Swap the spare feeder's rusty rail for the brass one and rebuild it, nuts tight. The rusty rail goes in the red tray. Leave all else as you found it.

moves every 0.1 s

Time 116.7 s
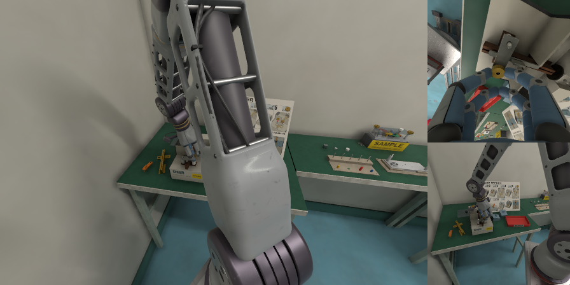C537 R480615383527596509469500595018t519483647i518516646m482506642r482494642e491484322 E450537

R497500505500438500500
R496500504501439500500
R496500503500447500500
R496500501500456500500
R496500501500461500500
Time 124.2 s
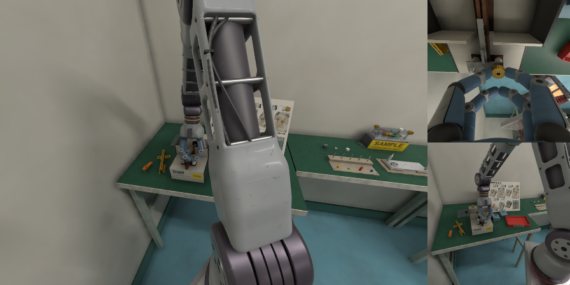C537 R476615378499596471600501500018t519483646i518517646m482506642r482493642e498488332 E450537

R506500502500437500500
R506499503500437500500
R505500504501437500500
R504500505501438500500
R503500506500438500500
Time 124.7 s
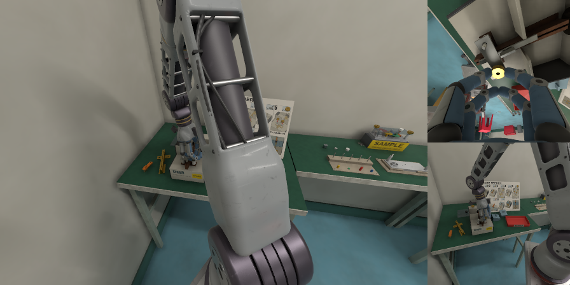C537 R480615380525596487545500589018t519482646i518516646m482506642r482493642e491488329 E450537

R502500506500437500500
R500499506500437500500
R499500506501438500500
R498500506500438500500
R496500505500438500500
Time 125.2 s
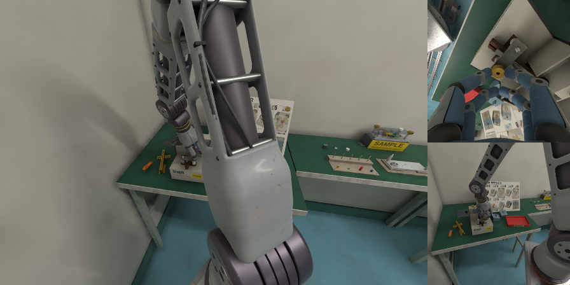C537 R479615385523596517440500580018t519483646i518516646m482506642r482493642e492483320 E450537

R496500504500439500500
R496500503501447500500
R496500501500456500500
R496500501500461500500
R497500501500465500500
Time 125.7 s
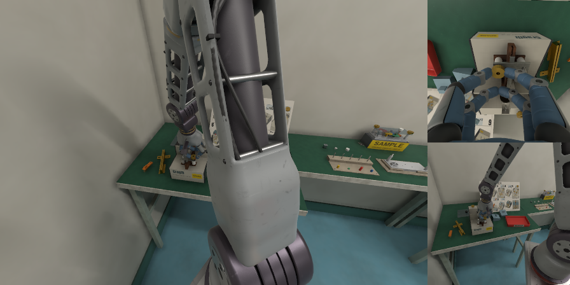C537 R476615386502596529400500508018t519483646i518517646m482506642r482493642e497480316 E450537

R498500500500470500500
R498500500500474500500
R498500500500475500500
R497500499500474500500
R497500499500473500500
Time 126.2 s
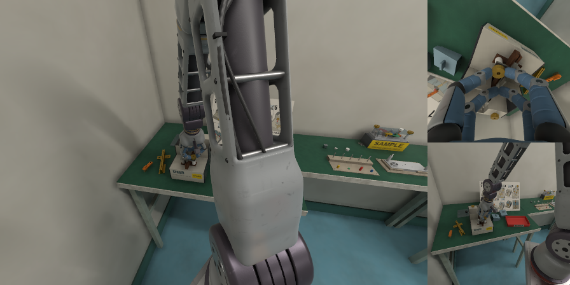C537 R474615386489596528408500462018t519483646i518517646m482506642r482493642e500479315 E450537

R498500499500473500500
R498500499500473500500
R498500498500473500500
R498500498500472500500
R498500498500468500500
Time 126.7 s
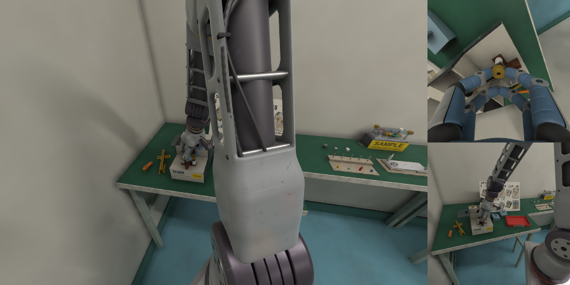C537 R473615385478596520436501423018t519483646i518517646m482506642r482493642e503479317 E450537

R498500498500468500500
R498500498500479500500
hold
R500500500
hold
Rt499507498i501488496m500497499r500503499
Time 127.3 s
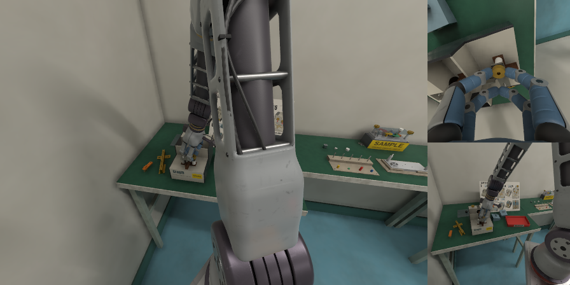C537 R473615384474596514456501410018t519483646i518517646m482506642r482493642e503480319 E450537

R500500501500504500500t500502499i500496499m500499500r500501500
R500499501500510500500t500499500i500501500m500501500r500499500
R501498502500522500500
R502497503500531500500t500499500m500501500r500499500
R503498502500533500500i500501500m500501500r500499500
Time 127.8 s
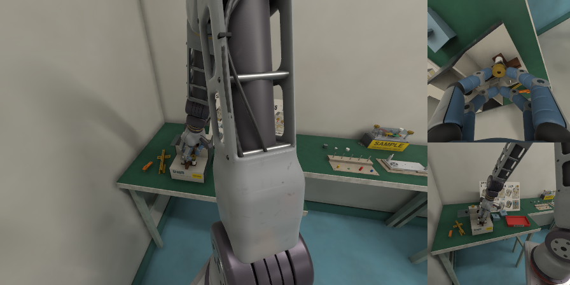C537 R473614385480596521429501430022t519481646i518520647m482508643r482492643e503479317 E450537

R502499501500529500500t500497500i500502500m500503500r500497500
R502499501500527500500
R502500501500526500500t500499500m500504501r500495501
R503500502500527500500m500508503r500493503
R503500501500527500500m500509503r500492503
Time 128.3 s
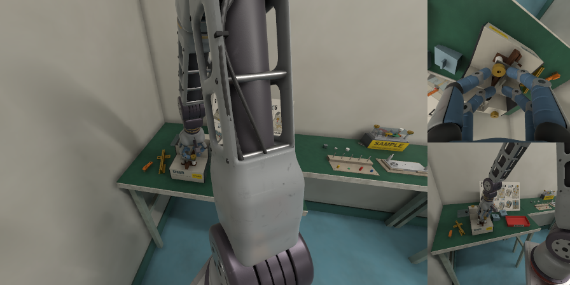C537 R475614386491595528405500470026t519479646i518522647m482514644r482485644e500479314 E450537

R503500500500527500500t500499500m500508502r500493502
R503500500500527500500m500505501r500495501
R503500501500527500500m500503501r500497501
R503500500500531500500r500498501
R503500499500538500500
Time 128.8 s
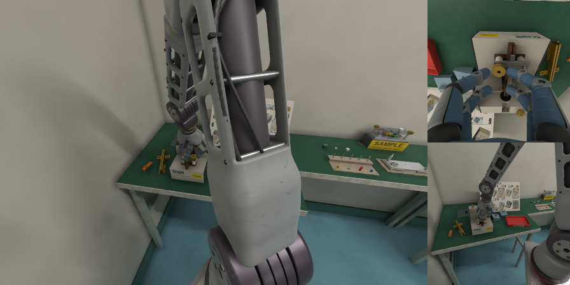C537 R477614386506596529402500520027t519478646i518522647m482521646r482479646e497479315 E450537

R504500499500543500500
R505500498500549500500
R505500497500556500500
R503500495500562500500
R502500494500563500500
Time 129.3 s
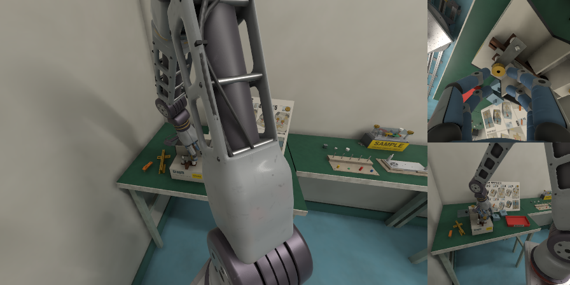C537 R479614384526596512460500592027t519478646i518522647m482521646r482479646e492482320 E450537

R501500494500563500500
R501500494500563500500
R499501494500563500500
R498500494500563500500
R497502496499557500500
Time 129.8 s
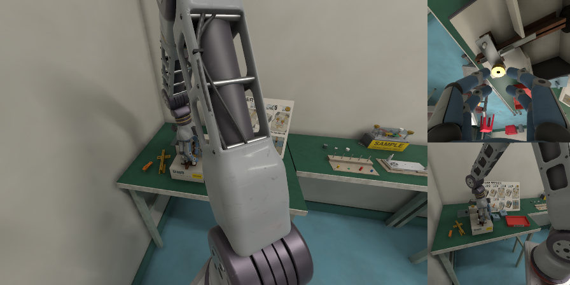C537 R479614380522596482564500577027t519478646i518522647m482521646r482479646e491487328 E450537

R497503497499547500500
R497504498500530500500
R499502499500513500500
R499500500500503500500
R500500500
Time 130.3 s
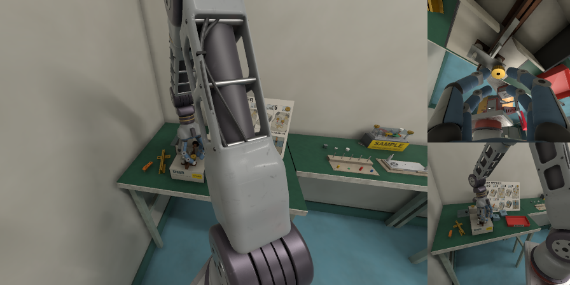C537 R478615379514596474587500548027t519478646i518522647m482521646r482479646e493489332 E450537

Ri500499499
R501500500500499500500t500503500i500495499m500497500r500504500
R501500500500498500500t500504500i500495500m500496500r500505500
R501500500500497500500t500504500m500495500r500505500
R500500500500496500500t499500500i500499500m500499500r500501500
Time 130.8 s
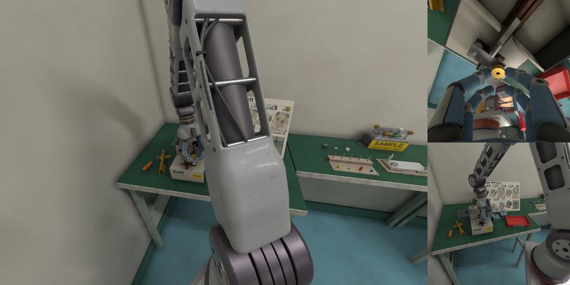C537 R478615379515596475586500551021t519481647i518518647m482517646r482483647e493489332 E450537

R501500501500488500500t500504499i500494498m500495498r500505498
R502500501500476500500t500508497i500488495m500489496r500511496
R503500502501463500500t500512496i500484494m500486494r500515494
R503500504501452500500t500511496i500485494
R502500505500446500500t500512496i500483494m500493498r500507497
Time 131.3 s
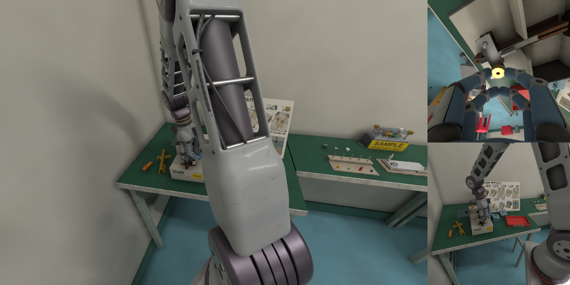C537 R480615380526596488543500590018t519482646i518516646m482507642r482494642e491487329 E450537

R502500506500444500500
R500499506500444500500
R499499506500444500500
R498500505500444500500
R498500505500444500500
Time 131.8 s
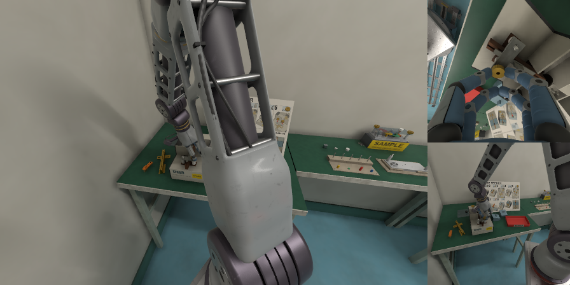C537 R479615384524596515448500585018t519483646i518517646m482506643r482494643e492483321 E450537

R497500504500444500500
R496500503500444500500
R496500502501449500500
R497500501500458500500
R497500500500464500500t499510496i500484494m500496498r500505498
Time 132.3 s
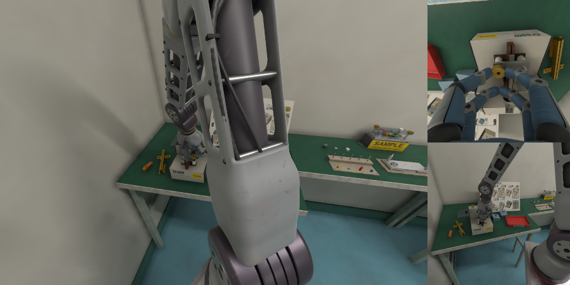C537 R477614386504596529401500515018t519483646i518517647m482506643r482494643e497480315 E450537

R497500500500467500500r500504498
R497500500500470500500
R498500500500472500500
R498500500500473500500
R497500499500474500500
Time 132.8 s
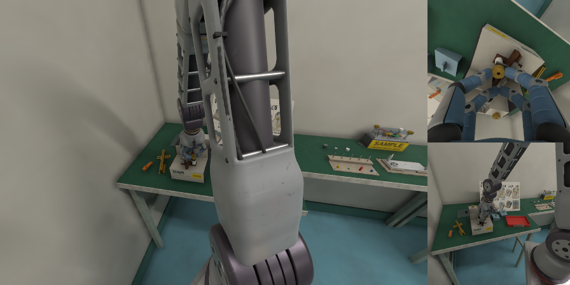C537 R475614386490596528407500464018t518483646i518517647m482506643r482494643e500479315 E450537

R497500499500473500500
R498500498500472500500
R498500498500472500500
R498500499500472500500
R498500498500469500500t501510496i499483493r500505498
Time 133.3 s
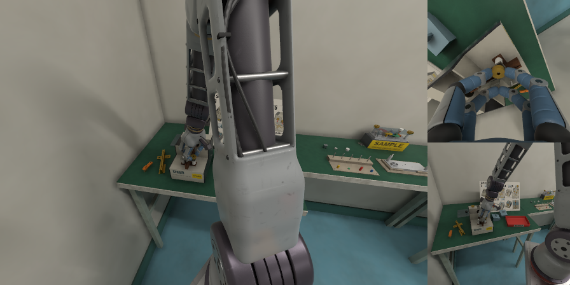C537 R473614385478596520434500425018t518483646i518517647m482506643r482494643e503479317 E450537

R498500498500467500500
R498500498500476500500
R499500499500489500500
hold
Rt500511496i499483493m500495498r500506498
Ri499483493
R500499500i499483493
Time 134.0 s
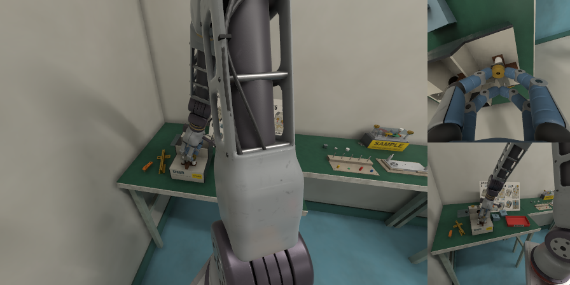C537 R473614384474596513457500410018t519483646i518517646m482506643r482494643e504480319 E450537

R500498500i499483493
R500497500
R500497500i499484494r500505498
hold
R500499500
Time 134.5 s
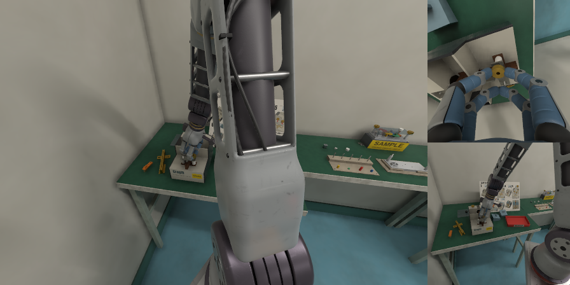C537 R473613384474596513457501410018t519483646i518516646m482506643r482494643e504480318 E450537

Rt500510496i499485494m500496498r500504498
Ri499485494
R500499500i499485494
R501494500500501500500i499484494
R501487502500503500500
R504484507500514500500
R506485513500527500500t500511496i499484493r500505497
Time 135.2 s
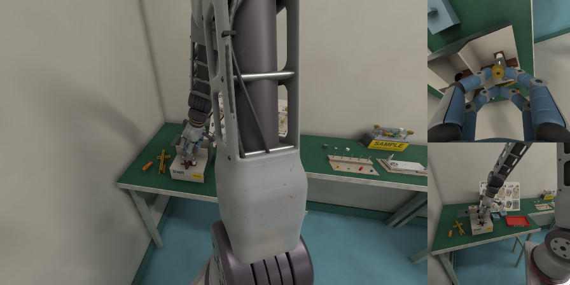C537 R473609385475596515450501414018t519482646i518516646m482506643r482494643e505478315 E450537

R509489517500535500500
R510492520500536500500
R511493522500537500500i499483494m500494498r500506498
R510494523500537500500
R511495523500538499500i499483493m500494497
